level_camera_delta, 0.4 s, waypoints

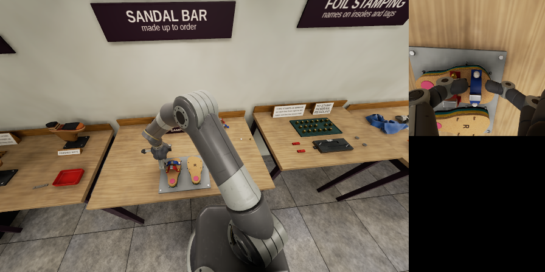R -259 791 456, 0 100 0, -11 0 99, 28, tips 0 -27 158, 30 125 157, 0 24 160, -30 122 160. Base. Camera 1701, 0 76 65, 100 0 0

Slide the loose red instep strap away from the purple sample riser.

R500500500500500500501t500500501i500500500m500500500r500503497 B500500543
